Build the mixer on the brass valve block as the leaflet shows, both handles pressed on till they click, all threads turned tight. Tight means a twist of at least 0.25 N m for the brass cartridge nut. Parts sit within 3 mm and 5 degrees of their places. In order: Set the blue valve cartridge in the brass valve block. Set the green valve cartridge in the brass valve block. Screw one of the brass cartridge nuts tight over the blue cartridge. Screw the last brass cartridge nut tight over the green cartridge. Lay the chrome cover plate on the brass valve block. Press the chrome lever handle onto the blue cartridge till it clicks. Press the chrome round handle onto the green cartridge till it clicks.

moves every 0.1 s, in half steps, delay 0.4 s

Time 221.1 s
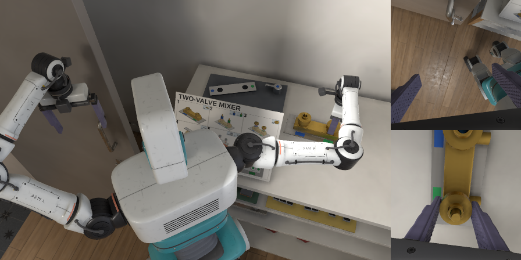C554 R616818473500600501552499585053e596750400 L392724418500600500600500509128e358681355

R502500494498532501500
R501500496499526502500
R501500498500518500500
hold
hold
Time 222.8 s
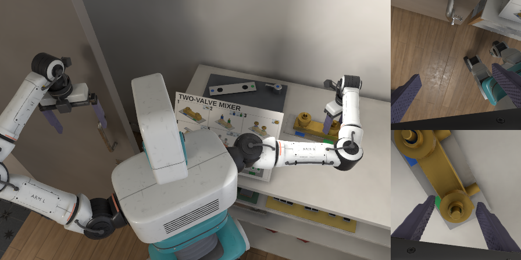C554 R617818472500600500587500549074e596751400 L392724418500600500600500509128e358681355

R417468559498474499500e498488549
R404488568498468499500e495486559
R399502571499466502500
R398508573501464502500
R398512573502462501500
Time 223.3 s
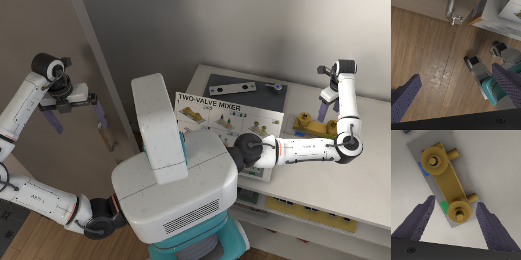C554 R607802479500600501582500558074e596749404 L392724417500600500600500509128e358681355

R397512572500462500500
R397510572500462500500
R399510571502462501500
R399510571501464502500
R397510572501464502500
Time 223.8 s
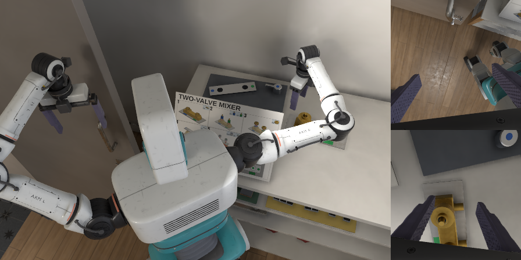C554 R579803499500600500558500582074e593743423 L392724417500600500600500509128e358681355

R397510572502464501500e432478586
R398510573502462501500
R400508573502464501500
R401514571502468501500
R404516568502472501500
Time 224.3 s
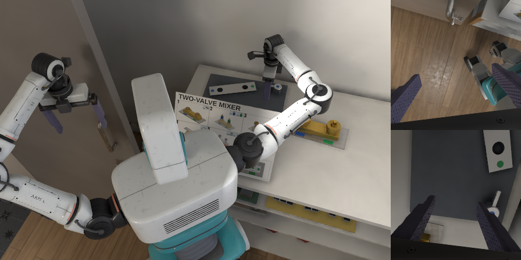C554 R551806518500600499525501597074e581738447 L392724418500600501600500509128e358681355

R417522559502482501500
R435528545502490501500
R464534528
R486532513
R497520503
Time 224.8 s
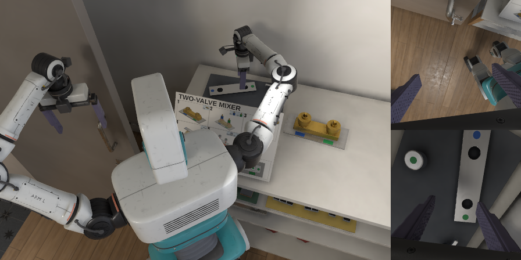C554 R524810538500600499495501600074e556735468 L392724418500600501600500509128e358681354

hold
hold
hold
R501512502
R501526502
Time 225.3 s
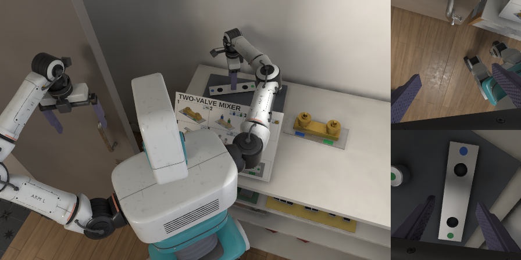C554 R516817543500600500493500600074e544739473 L392724418500600500600500509128e358681355

R500538500
R501542498
R500540500
R500534500500500500460
R499520502500500500460
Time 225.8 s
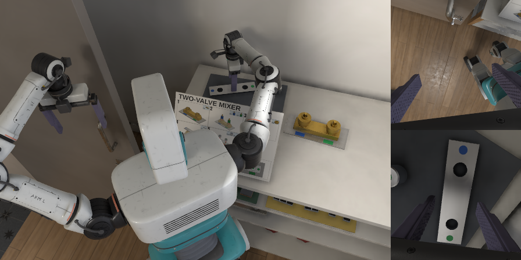C554 R517820543499600500493500600074e544741473 L392724417500600500600500509128e358681355

R500510500500500500460
R500502500500500500460
R500502500500500500490
R500502500500500500490
R500502500500500500490
